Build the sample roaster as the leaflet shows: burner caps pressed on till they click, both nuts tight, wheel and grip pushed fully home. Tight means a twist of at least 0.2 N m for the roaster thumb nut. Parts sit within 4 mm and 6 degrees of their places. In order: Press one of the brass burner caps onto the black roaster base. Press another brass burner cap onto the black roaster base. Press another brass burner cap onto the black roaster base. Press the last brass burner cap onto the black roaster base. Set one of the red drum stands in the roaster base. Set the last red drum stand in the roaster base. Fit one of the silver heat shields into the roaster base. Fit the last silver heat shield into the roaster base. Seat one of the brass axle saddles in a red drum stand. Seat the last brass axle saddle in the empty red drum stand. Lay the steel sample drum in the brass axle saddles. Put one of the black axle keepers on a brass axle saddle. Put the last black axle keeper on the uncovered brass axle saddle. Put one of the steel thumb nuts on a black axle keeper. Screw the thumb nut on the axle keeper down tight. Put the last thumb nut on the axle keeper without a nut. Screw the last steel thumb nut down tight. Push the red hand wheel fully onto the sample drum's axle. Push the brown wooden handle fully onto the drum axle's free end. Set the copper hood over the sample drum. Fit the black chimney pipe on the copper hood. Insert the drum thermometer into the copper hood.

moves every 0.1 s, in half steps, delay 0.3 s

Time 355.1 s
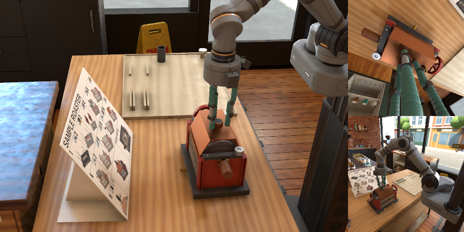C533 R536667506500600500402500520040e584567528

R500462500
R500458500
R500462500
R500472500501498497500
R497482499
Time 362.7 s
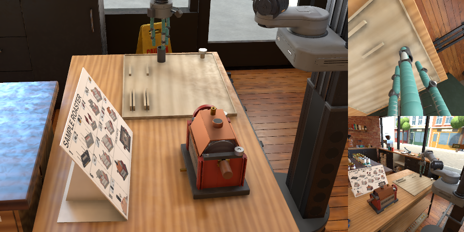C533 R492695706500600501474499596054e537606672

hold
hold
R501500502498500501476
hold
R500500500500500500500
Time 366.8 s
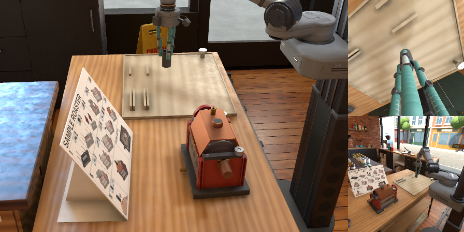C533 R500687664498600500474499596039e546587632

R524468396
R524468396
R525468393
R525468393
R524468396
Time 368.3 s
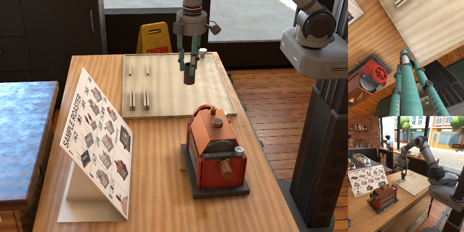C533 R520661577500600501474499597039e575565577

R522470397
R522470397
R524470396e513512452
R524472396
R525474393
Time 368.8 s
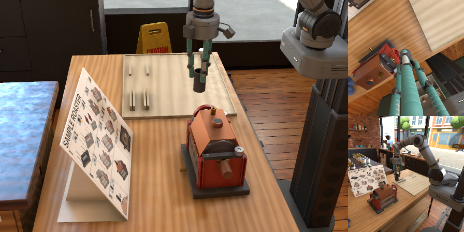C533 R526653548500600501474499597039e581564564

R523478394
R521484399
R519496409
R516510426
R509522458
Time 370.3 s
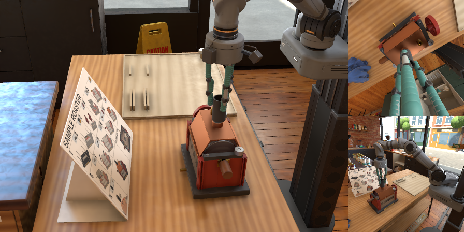C533 R536651506500600500474500596039e581574543

R500500500
R497502499
R497504499
R500506500
R500508500
R500508500
R500508500
R500508500
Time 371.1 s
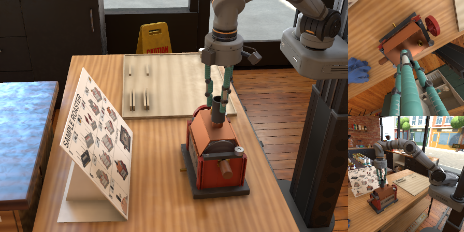C533 R536653506500600500474500597039e581574543

R502510499
R502510499
R500508500
R500508500
R498508501
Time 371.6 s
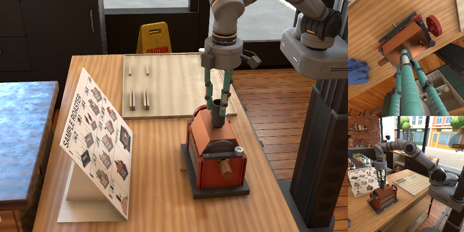C533 R536655506500600500474500596039e581575543

R498508501
Re504508498
R500500500e500500500
R502500499
R500500500
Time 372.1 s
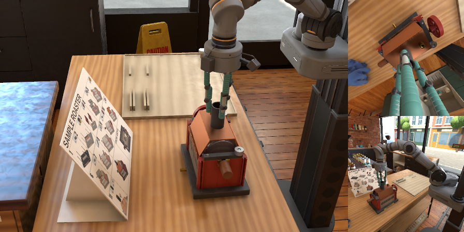C533 R535657506500600499474501596039e581576543

hold
hold
hold
R500500500500500500511
hold
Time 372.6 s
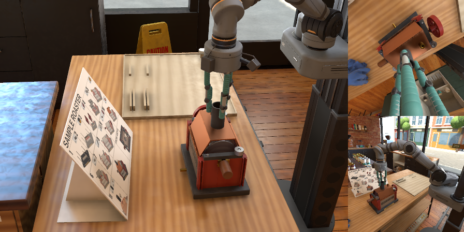C533 R536657506500600500474500596039e581575543

hold
hold
hold
R500492500
R501482502
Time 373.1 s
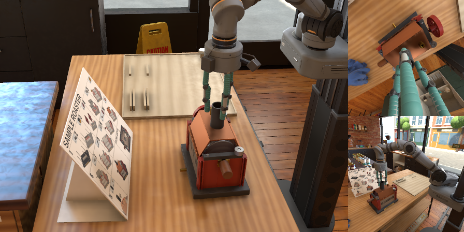C533 R536657506500600500474500596050e581575543

R501468502
R499456503
R499456521502498499500
R501466544502496499500
R503482573500494500500
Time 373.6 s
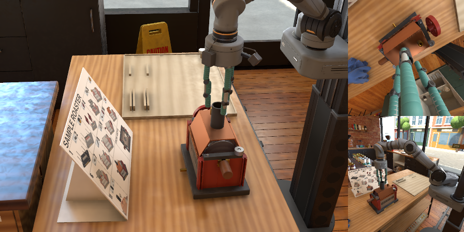C533 R536650506500600500474500597050e581573544

R505496595500494500500
R503506607500494500500
R502512607502492499500
R501516606502492499500
R503518605502492499500
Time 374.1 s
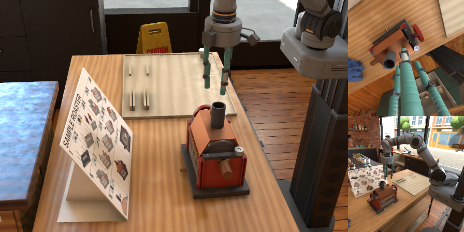C533 R536646527499600499469500595050e587563556

R503518607502494499500e511488543
R503520605502494499500
R504522604502492499500
R503522605502492499500
R501522606502494499500
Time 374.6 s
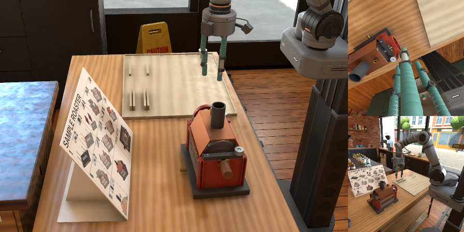C533 R537652556499600499462501592050e591557570

R503520605502494499503
R503520605502492499500
R502520603502492499500
R503522605502494499500
R503522605502494499500
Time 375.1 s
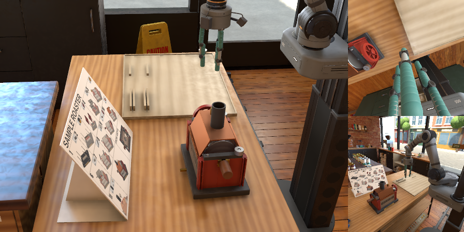C533 R538658585500600499455500589053e589555582

R503522605502492499500
R503522605502492499500e477512550
R503520605501494502500e481516553
R503520605501494502500
R503522605503492501500
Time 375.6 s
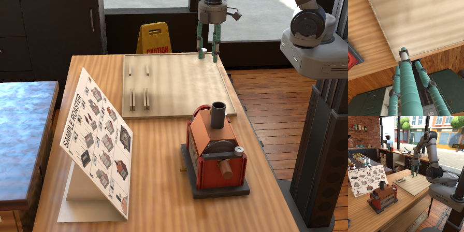C533 R538664615500600500448501586053e583556596

R503522605502492499500
R502522603502494499500
R503520605501494502500
R503520605501492502500
R503522605503492501500
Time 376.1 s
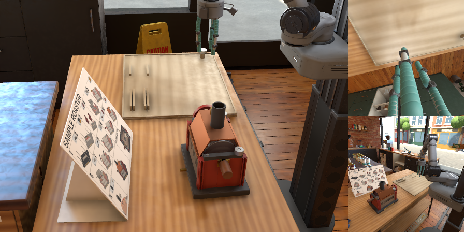C533 R539670643500600500443501582053e576561614

R501524606503492501500
R503522605500494500503
R503522605500494500500e486536575
R503524605503492501500e489538571
R502526603503492501500e490538573
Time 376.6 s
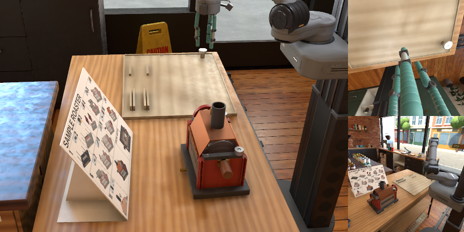C533 R540675670500600500437500578053e571566631

R502526603501494502500e491540579
R502530603501494502500
R503534600504492503500
R502538585504494503500
R500536566501496502500
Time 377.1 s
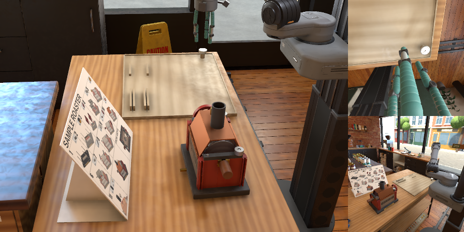C533 R541682699501600499432501573056e566578654

R500532542
R499528521503498501500
R498520505
R497512499
hold
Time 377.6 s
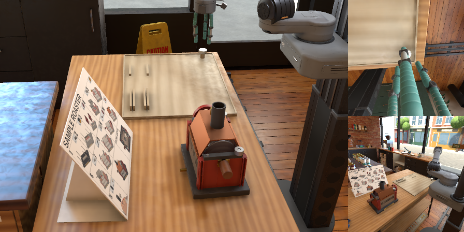C533 R542692717501600499429501570056e565589672

R500502500
hold
hold
hold
hold
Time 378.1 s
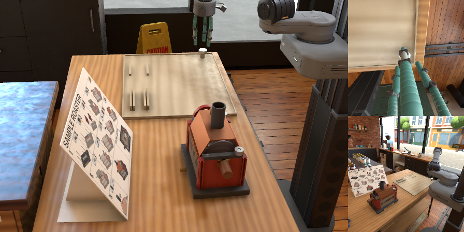C533 R541694718500600500429500570056e564591673

hold
R500508500
R501518497
R503526496501502502500
R503532496
R502532499
R500530500
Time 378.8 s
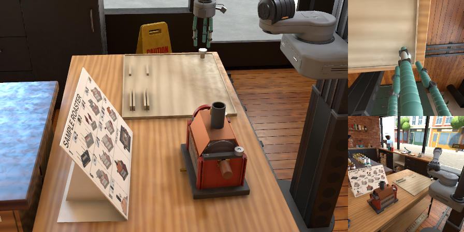C533 R541697717500600500429500570056e564593673

R500522500
R500514500
hold
hold
R500500500500500500475
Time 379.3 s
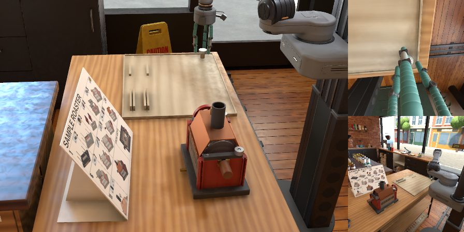C533 R542705717500600500429500571056e564597674

hold
hold
hold
hold
hold
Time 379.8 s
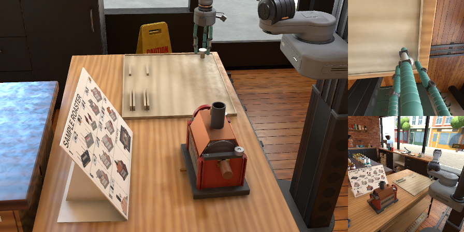C533 R542705717500600500429499571044e564597674

hold
hold
R500500500500500500490
hold
hold
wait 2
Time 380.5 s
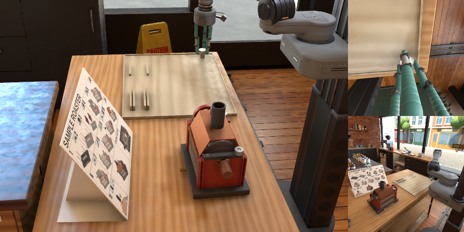C533 R542705717500600500429499571038e564597674

R500490500
R500480500
R499466498
R498456492
R499454465e504466465
R499460436498498501500e507462444
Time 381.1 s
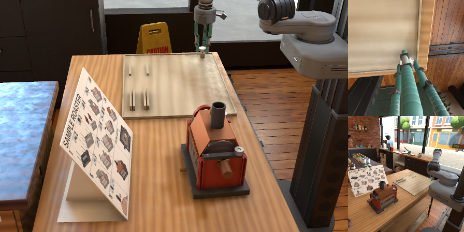C533 R542701717500600501429499571038e564594673

R496464411
R496466398
R497470395
R497472393
R497472393497498499500
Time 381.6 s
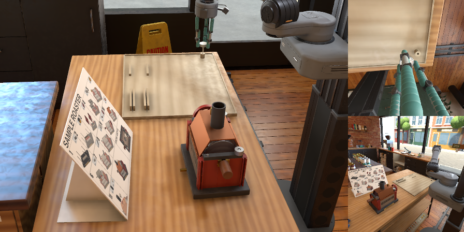C533 R541690699498600501429498570038e566582657

R497472393
R496474392
R498476391
R497474393498498501500
R497474393
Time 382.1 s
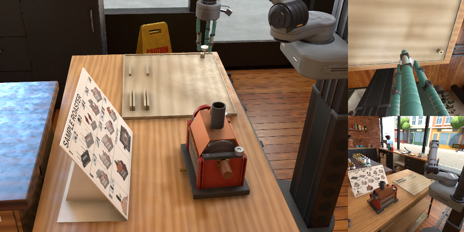C533 R540682669498600501428498569038e570570634

R497474393
R497474393e522480424
R497474393e525484426
R497474393498498501500
R495474394
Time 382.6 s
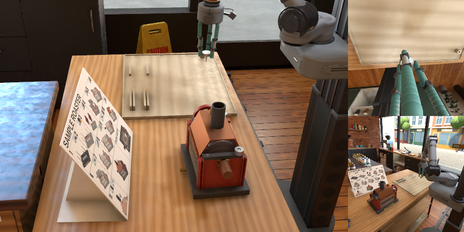C533 R539675642497600500427497569038e574563617

R495476394
R497476393
R497474393500498500500
R497474393
R497474393498498501500
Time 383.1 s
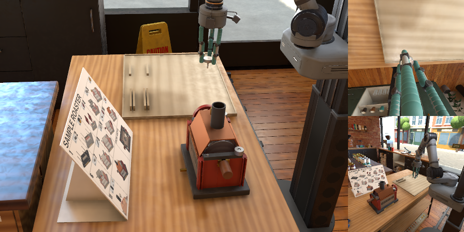C533 R538668610496600500427497568038e583557594

R495474394
R495476394498498501500
R495476394
R496474392
R497474393498498501500
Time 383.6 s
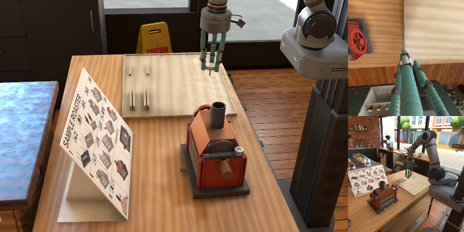C533 R537660580496600500426497567038e590555580

R497476393e507514455
R495478394
R497478393499498503500
R494480392
R495482394
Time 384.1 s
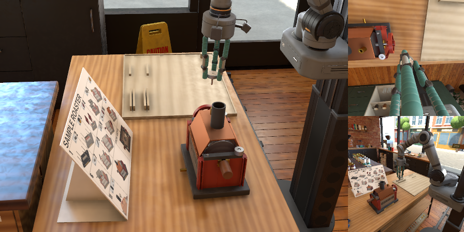C533 R536653550496600500425497566038e591558567

R496488407
R498496424496498502500
R497512455
R499522483
R499520498498500501500
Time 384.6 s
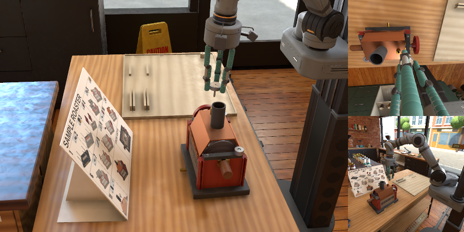C533 R535649523494600500424496565038e587563554

R499512503
R499506503
hold
hold
R500500500
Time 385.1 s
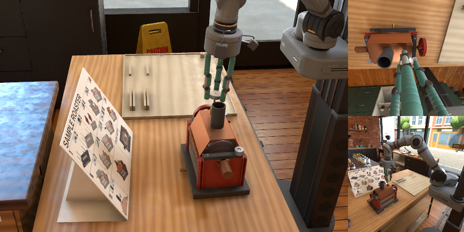C533 R534654521494600499424496565038e587565553

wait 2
R498500501
R496502500
R496506500
R497508499
R500508500
R500508500
R500510500
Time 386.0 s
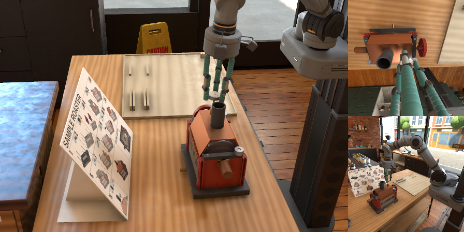C533 R534655521494600499424496565038e586566552

R500510500
R500510500
R500510500
R500510500
R500508500
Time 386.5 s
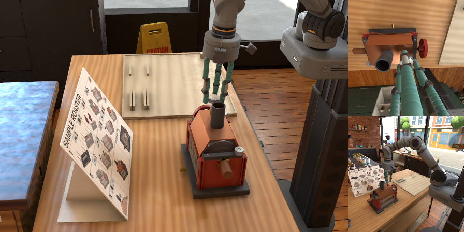C533 R534657521494600499424496565038e585566552

R500508500
R500510500
R500510500
R500510500
R500506500
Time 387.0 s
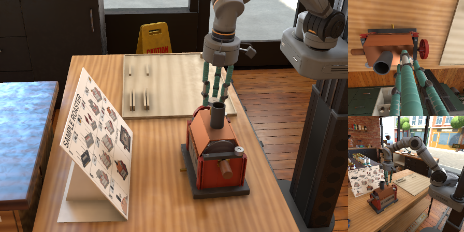C533 R534660521494600499424496565038e585567552

R500500500
hold
hold
hold
hold
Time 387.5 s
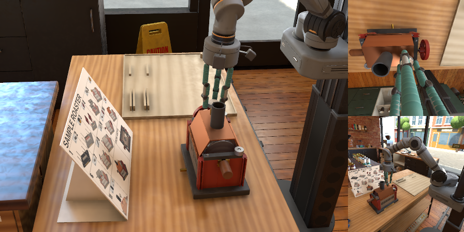C533 R534661521494600499424496565038e585567551

hold
R500500500500500500512
hold
hold
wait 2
R500494500
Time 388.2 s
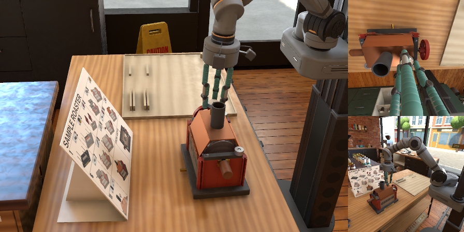C533 R534661521494600499424496565047e585567551

R500486500
R500476500
R500464500500502500503
R504456505
R512452512502500499511
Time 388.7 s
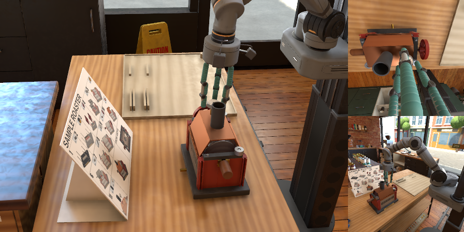C533 R534659521494600499424496565050e585566552

R524446522
R535442532500500500512
R539444537
R535454532501500497504
R524470524
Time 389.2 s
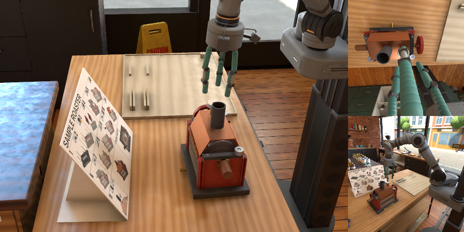C533 R536647524494600500425495566062e590562555

R511484515
R505492506
hold
hold
R500502500500500500500
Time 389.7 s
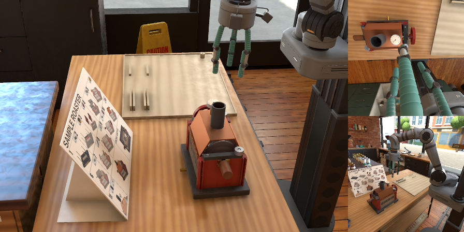C533 R544636531494600499425496566070e599555562

hold
hold
hold
hold
hold
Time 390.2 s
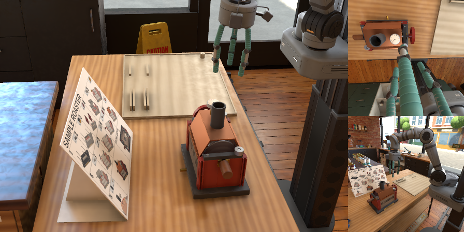C533 R544636531494600499425496566070e599555562

hold
hold
hold
hold
hold
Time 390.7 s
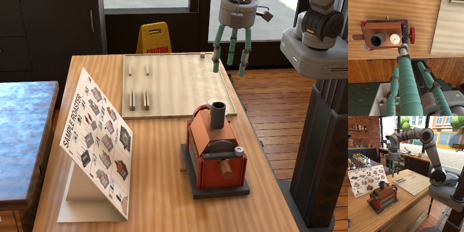C533 R544636531494600499425496566070e599555562

hold
hold
hold
hold
hold
